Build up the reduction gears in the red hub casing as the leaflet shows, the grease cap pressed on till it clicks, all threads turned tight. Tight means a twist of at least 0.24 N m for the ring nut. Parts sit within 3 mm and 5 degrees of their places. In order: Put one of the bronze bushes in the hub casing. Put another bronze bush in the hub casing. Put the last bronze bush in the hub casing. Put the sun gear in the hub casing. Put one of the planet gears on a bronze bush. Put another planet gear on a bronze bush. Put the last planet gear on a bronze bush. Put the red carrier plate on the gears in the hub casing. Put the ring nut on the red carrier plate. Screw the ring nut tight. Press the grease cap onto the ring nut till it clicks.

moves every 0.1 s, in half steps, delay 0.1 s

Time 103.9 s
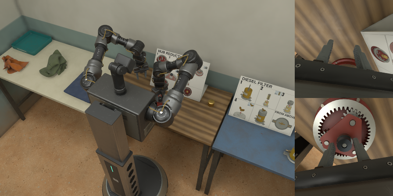C549 R503872568500600500573500568044e552769552 L470865619500600500596500530050e415772632

R500498500500372500500
R500500500500372500500
R500500500500374500500
R500500500500372500500e490488500
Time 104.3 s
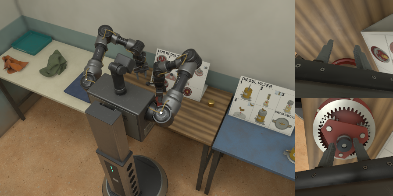C549 R503872568500600500484500599044e551767552 L470865619500600500596500530050e415772632

R500500500500388500500
R500498500499434498500
hold
R500500500
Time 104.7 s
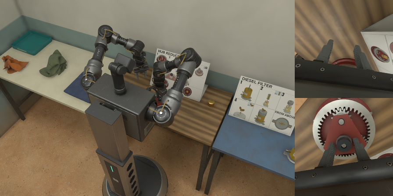C549 R503872568501600500438501578044e549765552 L470865619500600500596500530050e415772632

hold
R500500500501500502460
R500500500501500502460
R499500498500500500460
R499500498500500500460
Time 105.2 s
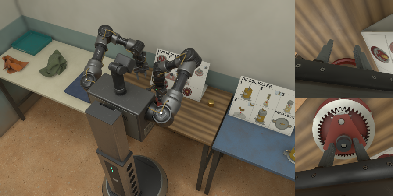C549 R503872568500600500438500578034e550765551 L470865619500600500596500530050e415772632

hold
hold
R500500500500504500500
R500500500500540500500
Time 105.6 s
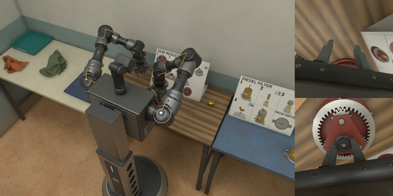C549 R503872568500600500438500578033e550765551 L470865619500600500596500530050e415772632

R500500500500586500500
R500500500500616500500e503508500
R500500500500626500500
R499500498500628500500
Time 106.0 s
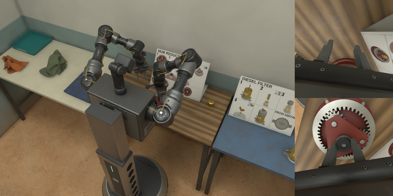C549 R503872568500600500491500600033e551767552 L470865619500600500596500530050e415772632

R499500498500626500500
R499500498500628500500e506506501
R499500498500630500500
R499500498500628500500
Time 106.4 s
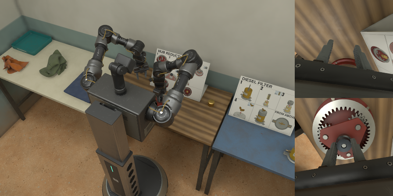C549 R503872568500600500571500571033e552769552 L470865619500600500596500530050e415772632

R499500498500628500500
R499500498502628499500e501504502
R499500498502628499500
R499500498502628499500
